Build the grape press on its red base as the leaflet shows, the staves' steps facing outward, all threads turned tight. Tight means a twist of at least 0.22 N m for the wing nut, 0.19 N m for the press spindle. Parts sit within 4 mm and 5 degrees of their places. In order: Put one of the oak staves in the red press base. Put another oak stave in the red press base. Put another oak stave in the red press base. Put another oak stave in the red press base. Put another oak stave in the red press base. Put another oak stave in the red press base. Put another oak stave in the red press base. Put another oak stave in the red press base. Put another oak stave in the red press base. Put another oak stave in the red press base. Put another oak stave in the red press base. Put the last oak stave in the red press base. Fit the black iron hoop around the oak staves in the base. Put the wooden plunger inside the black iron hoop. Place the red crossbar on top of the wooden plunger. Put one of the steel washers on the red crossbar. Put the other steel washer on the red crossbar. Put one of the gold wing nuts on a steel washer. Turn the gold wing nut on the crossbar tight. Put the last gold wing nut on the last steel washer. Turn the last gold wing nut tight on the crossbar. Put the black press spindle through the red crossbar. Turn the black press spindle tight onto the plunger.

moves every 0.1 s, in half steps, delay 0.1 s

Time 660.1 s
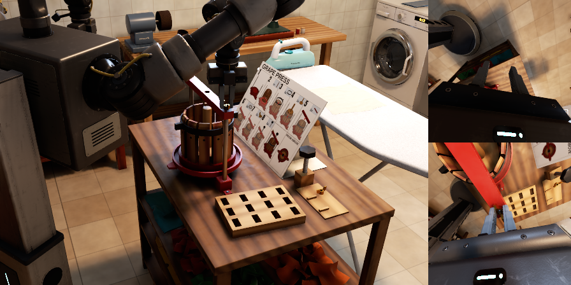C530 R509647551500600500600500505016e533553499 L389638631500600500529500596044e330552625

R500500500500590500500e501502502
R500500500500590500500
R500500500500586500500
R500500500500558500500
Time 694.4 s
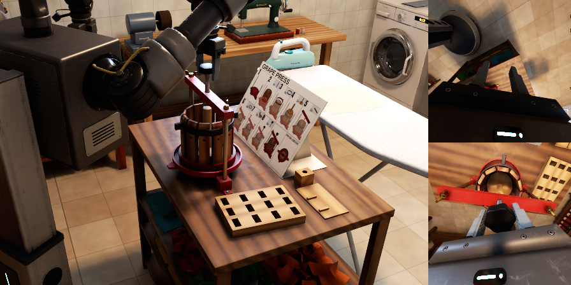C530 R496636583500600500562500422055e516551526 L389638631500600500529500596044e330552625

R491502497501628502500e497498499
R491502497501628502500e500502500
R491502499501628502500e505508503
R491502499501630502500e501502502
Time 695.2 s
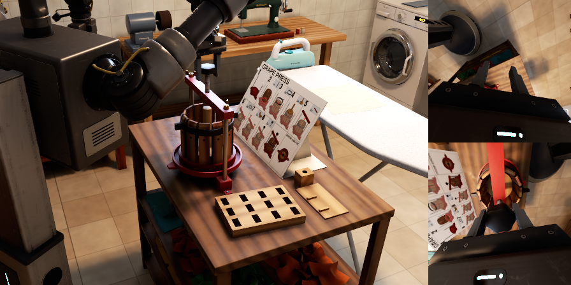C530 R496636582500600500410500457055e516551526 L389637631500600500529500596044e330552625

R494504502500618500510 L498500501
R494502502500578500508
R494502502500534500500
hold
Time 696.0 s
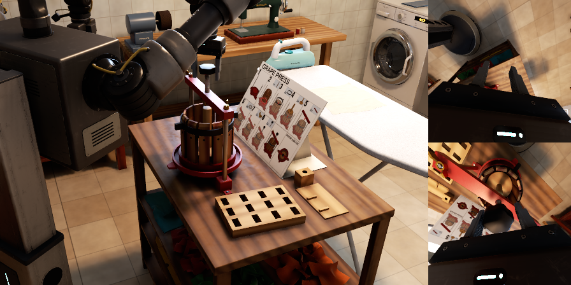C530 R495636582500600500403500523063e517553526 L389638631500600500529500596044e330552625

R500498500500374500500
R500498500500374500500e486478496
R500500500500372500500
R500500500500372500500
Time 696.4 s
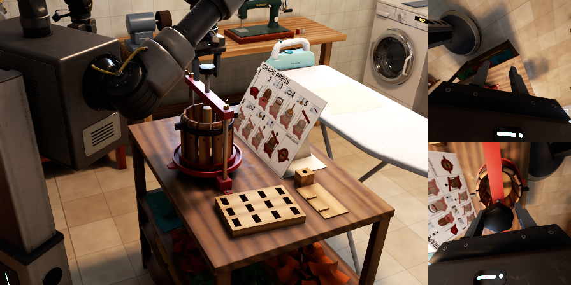C530 R495636582500600500420500440063e515549525 L389638631500600500529500596044e330552625

R498500501500372500500e482480497
R500498500502372499500
R500498500500374500500
R500500500500372500500e494494500
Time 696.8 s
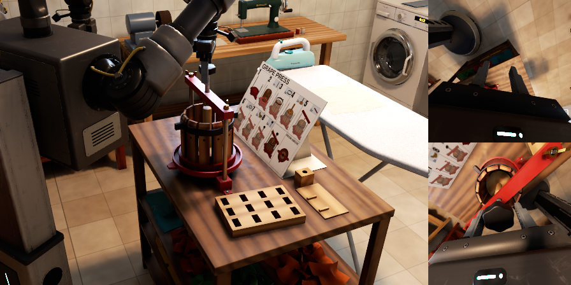C530 R495636582500600500497500400063e511544525 L389638631500600500529500596044e330552625

R500500500500372500500
R500500500500372500500e502500499 L500500500
R500500500500372500500
R500500500500374500500e504504499
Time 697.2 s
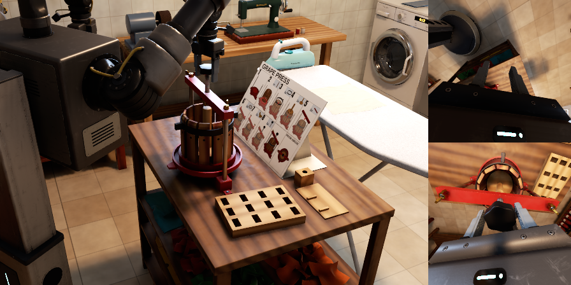C530 R495636582500600500576500436063e510543525 L389638631500600500529500596044e330552625

R500500500500372500500
R500500500500372500500e506504498
R500500500500370500500
R501500497500372500500e504502499
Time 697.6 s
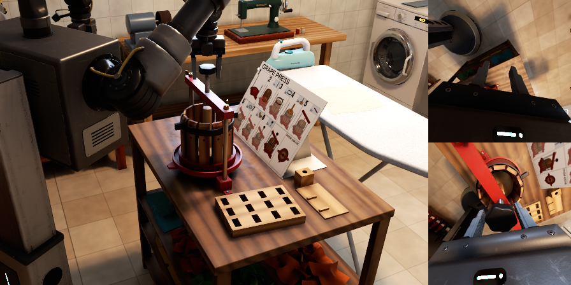C530 R495636582500600500598500519063e510543525 L389638631500600500529500596044e330552625

R499500498500374500500
R500500500500372500500e504504501
R500500500500380500500
R500500500500422500500
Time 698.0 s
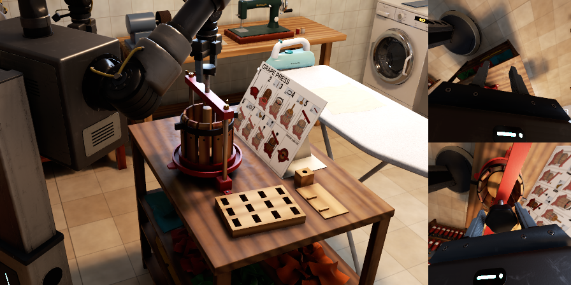C530 R495636582500600500547500589063e510543525 L389638631500600500529500596044e330552625

R500500500500468500500
hold
hold
R499500498500500500460
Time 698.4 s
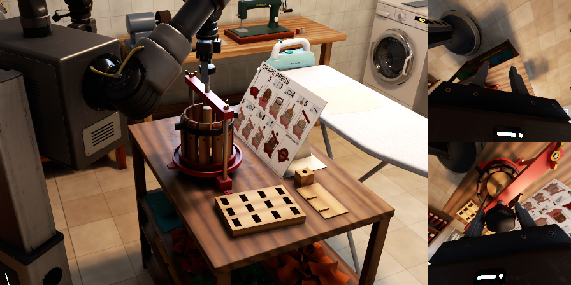C530 R495636582500600500513500599063e510543525 L389638631500600500529500596044e330552625

R499500498500500500460
R500498500500500500460
R499498498500500500490 L499498498
R499498498500508500490
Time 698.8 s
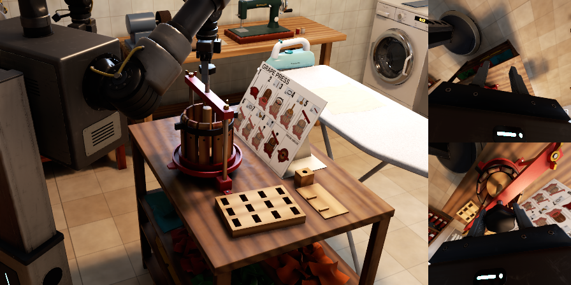C530 R495636583500600500513500599055e510543525 L389638631500600500529500596044e330552625

R499500498500550500490
R499500498500596500500
R499500496500622500500
R499500496500626500500
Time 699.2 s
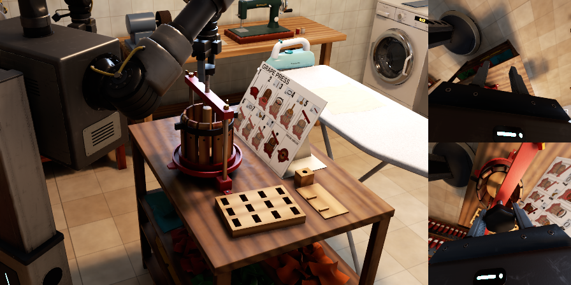C530 R495637583500600500553500585055e511544525 L389638631500600500529500596044e330552625

R498500494500630500500
R498500494500628500500
R496500493500630500500
R496500493500628500500e513518500
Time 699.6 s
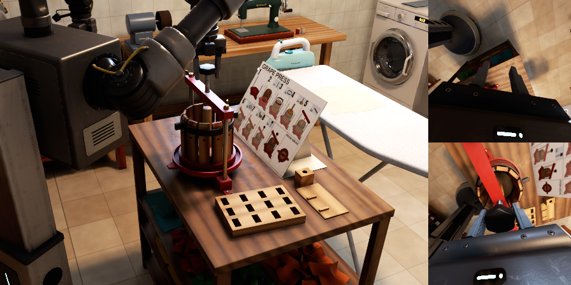C530 R495637583500600500599500512055e515549526 L389638631500600500529500596044e330552625

R494500494500630500500e504504499
R494500494500628500500e501500497
R492500494502626499500e506504498
R492500494502628499500e501500497
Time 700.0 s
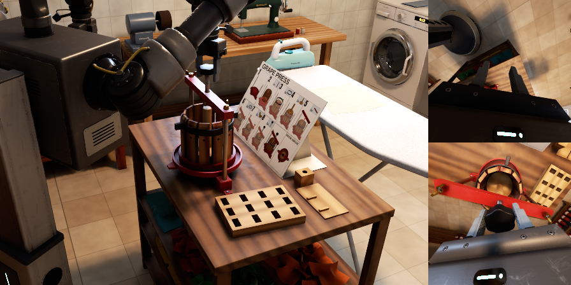C530 R496637583500600500571500430055e516551526 L390638631500600500529500596044e330552625

R490500495501628502500e502502499
R488500495501628502500e501500497
R489500497503630501500e502502499
R489500497503626501500e502502499
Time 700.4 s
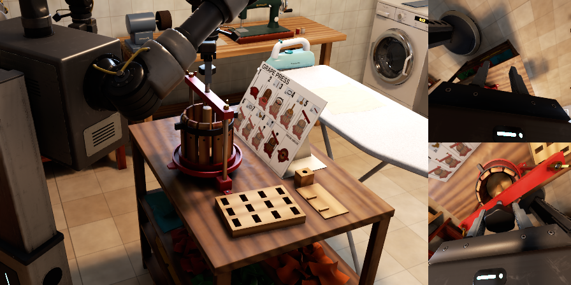C530 R496637582500600500490500400055e516551526 L390638631500600500529500596044e330552625

R489500499502628499500e500498500
R490500501502628499500e503504501
R490500501502628499500e498500501
R490500503502628499500e498500501
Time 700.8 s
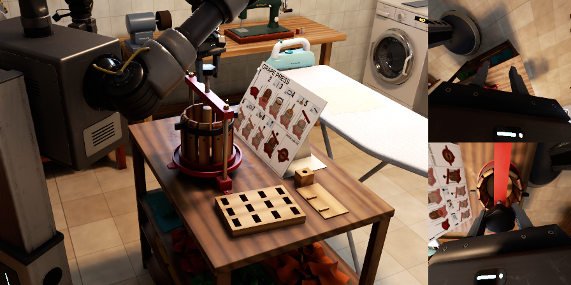C530 R496637582500600499417499445055e516551526 L390638631500600500529500596044e330552625

R492500502502628499500e503506501
R493500504502618499510e508514504
R495500504501578497508
R495500504501534497500
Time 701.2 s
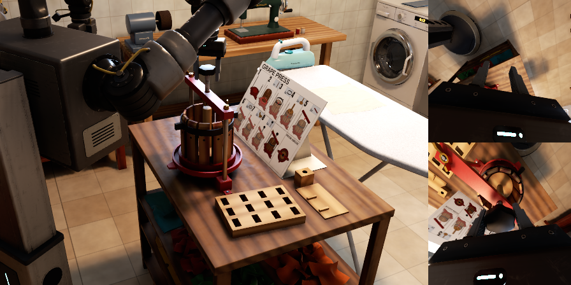C530 R495637582499600500403499526055e517553526 L389637631500600500529500596044e330552625

hold
R498500501500492500500
R502500499500450500500
R502500499500404500500
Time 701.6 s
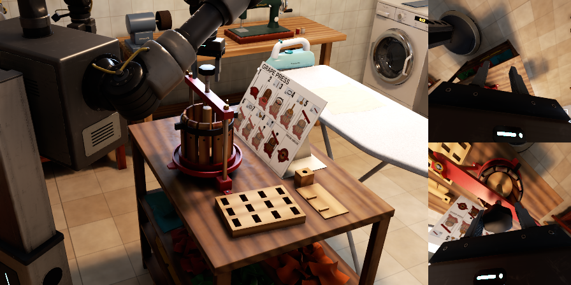C530 R494637582500600500404500527063e517553527 L389638631500600500529500596044e330552625

R502500499500378500500e488478495
R499498498500372500500 L500500500
R499498498500372500500
R498500501500374500500e484480497
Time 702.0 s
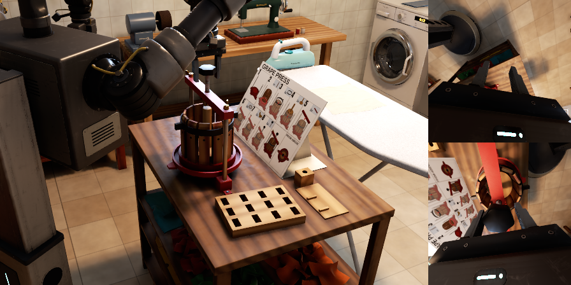C530 R495637582500600500415500447063e516550526 L389638631500600500529500596044e330552625

R501500502500372500500
R500498500500372500500
R500498500500372500500e482478497
R500500500500372500500
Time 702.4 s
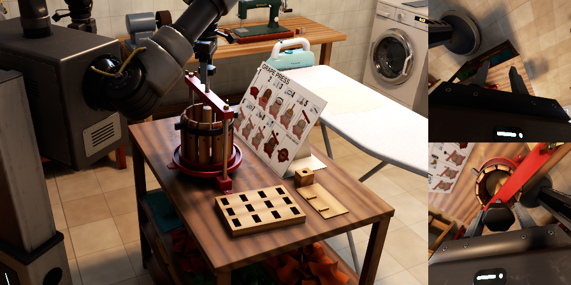C530 R495637582500600500488500401063e513546525 L389638631500600500529500596044e330552625

R500500500500372500500e494492500 L497500499
R500500500500372500500
R500500500500372500500e504502499 L500500500
R500500500500374500500
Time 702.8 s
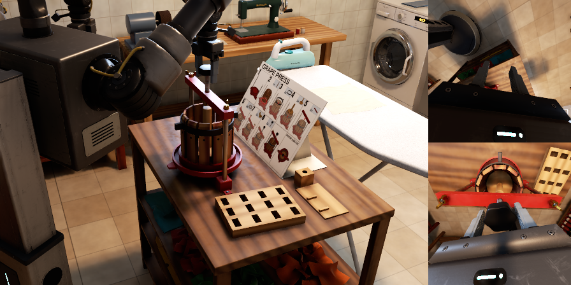C530 R495637582500600500570500429063e510544525 L389638631500600500529500596044e330552625

R500500500500372500500e504502499
R500500500500372500500
R499500498500372500500e504504499
R499500498500372500500
